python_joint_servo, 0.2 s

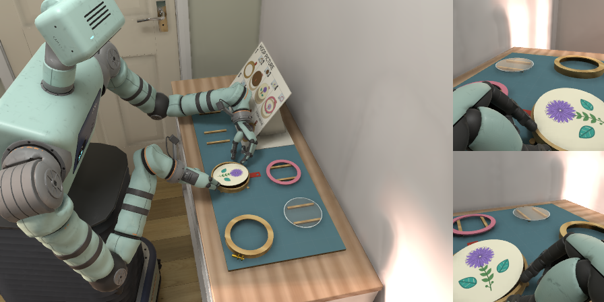R joints 36 7 -55 122 7 -115 144, 449 53 38, 41 53 -74, 82 -58 4, 10, tips 13 24 105, 13 55 105, 5 37 63. L joints 36 30 1 97 110 -98 28, 522 155 34, -38 -59 -71, -81 58 -5, 10, tips 13 -23 104, 13 -55 106, 5 -37 63. Torso joints 101. Base. Camera 508 -733 884, -2 73 -68, 100 4 1
right.servo_j([0.623, 0.130, -0.959, 2.129, 0.119, -2.010, 2.519])
right.gripper.move(0.010)
right.move_thumb(0.013, 0.024, 0.105)
right.move_index(0.013, 0.055, 0.105)
right.move_middle(0.005, 0.037, 0.063)
left.servo_j([0.626, 0.524, 0.022, 1.694, 1.928, -1.711, 0.497])
left.gripper.move(0.010)
left.move_thumb(0.013, -0.023, 0.104)
left.move_index(0.013, -0.055, 0.106)
left.move_middle(0.005, -0.037, 0.063)
torso.move(0.101)
base.move(0.000, 0.000, 0.000)

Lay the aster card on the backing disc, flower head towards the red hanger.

right.servo_j([0.610, 0.126, -0.920, 2.179, 0.188, -2.044, 2.516])
right.move_index(0.013, 0.056, 0.105)
right.move_middle(0.005, 0.036, 0.063)
left.servo_j([0.664, 0.572, -0.006, 1.692, 1.950, -1.739, 0.577])
left.move_index(0.013, -0.056, 0.105)
